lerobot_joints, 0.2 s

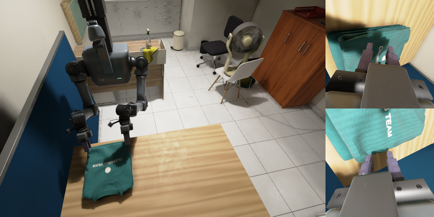R joints 25 -7 -3 110 -21 -106 -71, 585 -162 922, 50 3 -86, 86 6 50, 32. L joints 28 -6 -14 107 -24 -105 126, 588 92 940, 55 -2 -83, 83 -2 55, 32. Torso joints 318. Base. Camera 1136 218 1838, -66 12 -75, 17 98 1
{"right_j1.pos": 25.0, "right_j2.pos": -7.0, "right_j3.pos": -3.2, "right_j4.pos": 109.9, "right_j5.pos": -20.8, "right_j6.pos": -106.0, "right_j7.pos": -70.9, "right_grip.pos": 34, "left_j1.pos": 28.5, "left_j2.pos": -5.9, "left_j3.pos": -14.4, "left_j4.pos": 107.5, "left_j5.pos": -23.9, "left_j6.pos": -105.2, "left_j7.pos": 125.7, "left_grip.pos": 34, "t1.pos": 318.2, "forward.pos": 0.0, "left.pos": 0.0, "turn_left.pos": 0.0}

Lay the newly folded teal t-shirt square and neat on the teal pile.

{"right_j1.pos": 24.1, "right_j2.pos": -7.3, "right_j3.pos": -3.9, "right_j4.pos": 111.1, "right_j5.pos": -20.8, "right_j6.pos": -107.3, "right_j7.pos": -70.5, "right_grip.pos": 34, "left_j1.pos": 27.8, "left_j2.pos": -5.8, "left_j3.pos": -17.6, "left_j4.pos": 108.2, "left_j5.pos": -22.7, "left_j6.pos": -107.7, "left_j7.pos": 128.9, "left_grip.pos": 34, "t1.pos": 318.3, "forward.pos": 0.0, "left.pos": 0.0, "turn_left.pos": 0.0}
